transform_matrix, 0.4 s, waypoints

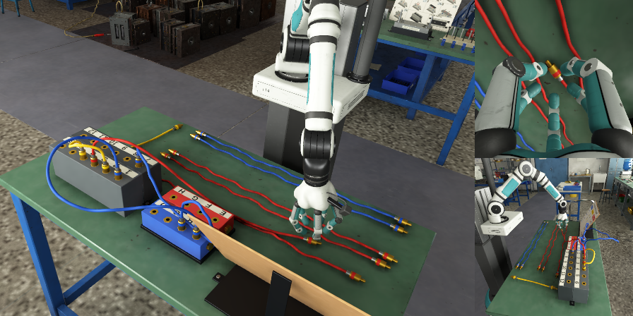R 523 328 63, -4 13 -99, 26 -96 -14, 42, tips 0 -29 147, 27 -9 147, 17 23 147, -17 24 147, -27 -9 147. Base. Camera 1290 560 798, -70 -44 -57, -57 82 6
matrix: 0.966 0.255 -0.043 0.523 0.259 -0.956 0.135 0.328 -0.007 -0.141 -0.990 0.063; gripper: 0.042; thumb: 0.000 -0.029 0.147; index: 0.027 -0.009 0.147; middle: 0.017 0.023 0.147; ring: -0.017 0.024 0.147; little: -0.027 -0.009 0.147
base: 0.000 0.000 0.000

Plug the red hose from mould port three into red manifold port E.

matrix: 0.965 0.262 -0.032 0.521 0.264 -0.957 0.118 0.323 0.001 -0.122 -0.992 0.022; gripper: 0.043; thumb: 0.000 -0.030 0.146; index: 0.028 -0.009 0.147
